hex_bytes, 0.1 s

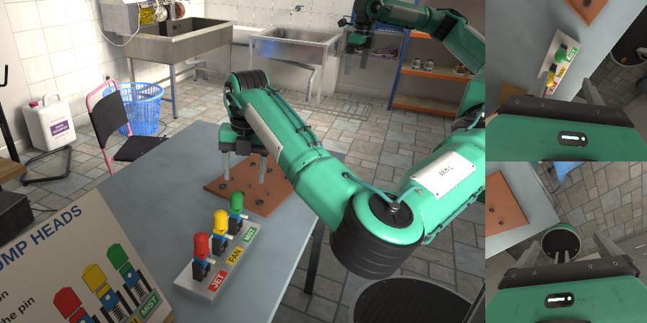R 419 324 1254, 0 100 0, 66 0 75, 110. L 17 430 678, 0 100 1, 99 0 -12, 69. Camera 642, 2 50 86, 100 -3 0

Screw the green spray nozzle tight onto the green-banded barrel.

8008008008008008000007B28307E680E80462446F
